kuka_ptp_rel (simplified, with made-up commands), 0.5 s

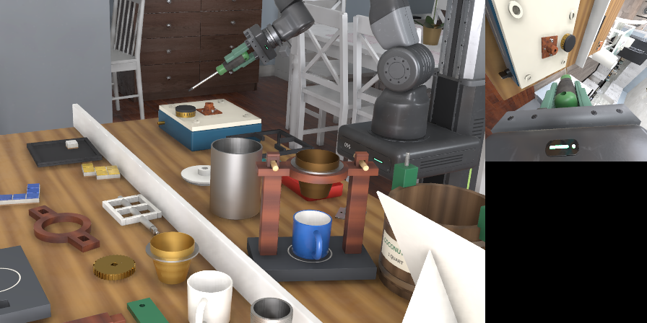R joints 65 26 106 89 31 -55, 367 -385 988, 74 -35 -57, 66 26 70, 33. Torso joints 453. Base. Camera 1314 1323 1403, -47 -81 -34, -87 49 4

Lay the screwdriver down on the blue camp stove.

PTP_REL {A1 8.74, A2 13.37, A3 3.70, A4 23.82, A5 18.58, A6 14.76}
GRIP(23.0)
